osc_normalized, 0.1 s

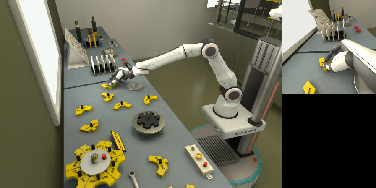R 834 -303 30, 75 -1 -67, -1 -100 0, 0, tips 31 53 178, 31 82 176, 8 57 91, -14 53 83, -30 53 77. Camera 894 895 700, -19 -82 -55, -97 24 -3

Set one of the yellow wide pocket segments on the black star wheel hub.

[-0.011, 0.024, 0.044, 0.000, 0.000, 0.000, 1.00, 0.000, 0.000, 0.000, 0.000, 0.000, 0.000, 0.000, 0.000, 0.000, 0.000, 0.000, 0.000, 0.000, 0.000, 0.000]
